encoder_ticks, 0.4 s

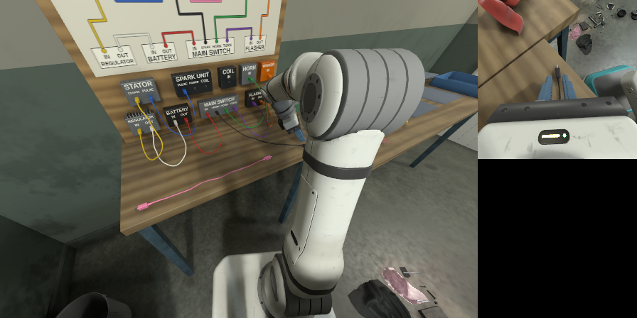R joints 1 13 103 -39 76 115, 506 -146 870, -13 -61 -79, -98 21 -1, 20. Torso joints 221. Base. Camera 5 144 1255, 71 -5 -70, -7 -100 0
2064,2193,3221,1606,2913,3354,20,221,0,0,2048

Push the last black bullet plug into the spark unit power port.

2075,2196,3247,1596,2879,3357,20,221,0,0,2048
